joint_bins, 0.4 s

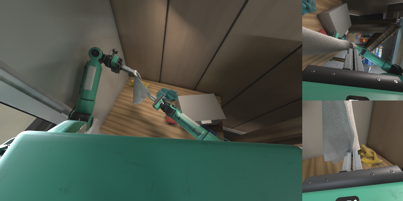R joints 15 21 -51 87 -22 5 35, 579 34 1035, 65 76 -8, 75 -62 21, 3. L joints 33 21 -10 91 96 -99 13, 590 144 1273, -14 -91 -39, -33 -33 89, 2. Torso joints 927. Base. Head 3 58. Camera 123 5 1703, 53 3 -85, 5 -100 0

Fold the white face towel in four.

93 110 162 145 94 107 89 14 96 125 146 157 116 166 145 0 128 128 128 128 128 128
